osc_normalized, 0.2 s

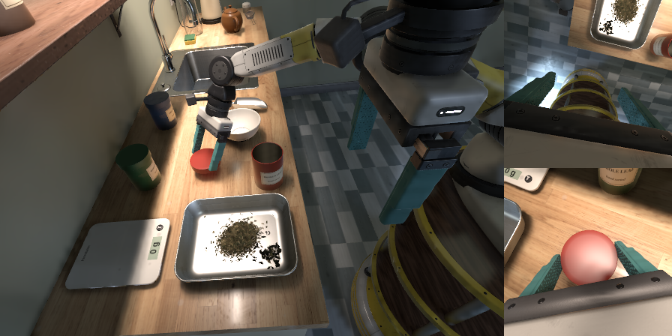R 858 -262 966, 40 30 -86, 60 -80 0, 91. L 546 82 1242, 0 0 -100, 0 -100 0, 110. Camera 685 286 1487, 4 -68 -73, -100 3 -9

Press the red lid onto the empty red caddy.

[-0.129, 0.065, 0.198, 0.000, 0.000, 0.000, -0.48, 0.000, 0.000, 0.000, 0.000, 0.000, 0.000, -1.00]
